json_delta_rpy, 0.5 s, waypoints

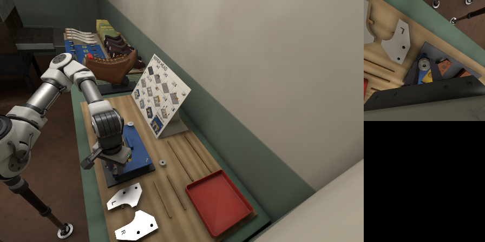R 528 -61 88, 0 0 -100, -76 65 0, 27. Base. Camera 533 -443 649, 39 65 -65, 91 -40 15

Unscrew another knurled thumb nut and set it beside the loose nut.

{"arm": {"position": {"x": -0.3, "y": 0.2, "z": 0.1}, "rotation": {"roll": -0.6, "pitch": 0.1, "yaw": 69.5}, "grip": 0.00}, "base": {"forward": -0.2, "left": 0.0, "turn_left": 0.0}}
